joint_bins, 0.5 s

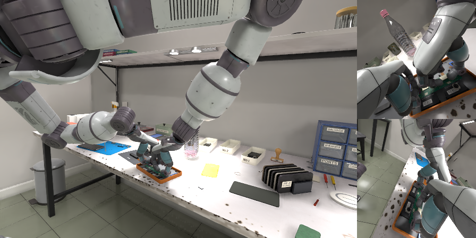R joints -32 126 9 128 -46 -4 114, 459 -244 9, 2 2 -100, 36 93 2, 5, tips 25 39 133, 27 75 135, 9 55 82. L joints 64 17 -76 123 5 -97 67, 493 -155 18, 3 -1 -100, -97 25 -3, 0, tips 24 -49 133, 29 -64 134, 9 -54 84. Torso joints 431. Base. Camera -151 -627 362, 88 45 -16, 46 -89 4

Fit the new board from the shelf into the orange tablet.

128 128 128 128 128 128 128 0 128 128 128 128 128 128 128 128 128 131 147 143 143 143 126 126 14 128 136 131 127 119 131 128 128 132 128 128 128 128
